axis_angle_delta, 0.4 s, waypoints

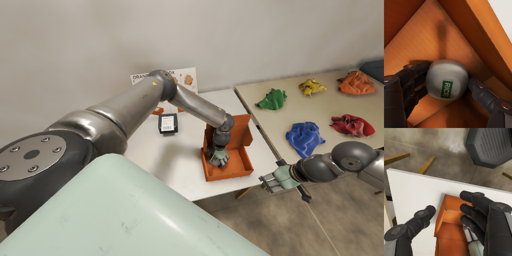R 460 -144 165, 10 18 -98, -88 48 0, 40, tips 0 -30 145, 23 28 147, 0 28 147, -23 28 147. L 487 111 27, 0 -1 -100, 9 100 -1, 70, tips 0 42 145, 23 -39 147, 0 -45 147, -23 -40 147. Base. Head 32 53. Camera 119 38 782, 51 32 -80, 52 -85 0

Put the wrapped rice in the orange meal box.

right position: 0.0 0.0 0.0; gripper: 4.0; thumb: 0.0 0.0 0.0; index: 0.0 0.0 0.0; middle: 0.0 0.0 0.0; ring: 0.0 0.0 0.0
left position: 0.0 0.0 0.0; gripper: 8.0; thumb: 0.0 0.8 0.0; index: 0.0 -0.8 0.0; middle: 0.0 -0.3 0.0; ring: 0.0 -0.6 0.0
base: 0.0 0.0 0.0
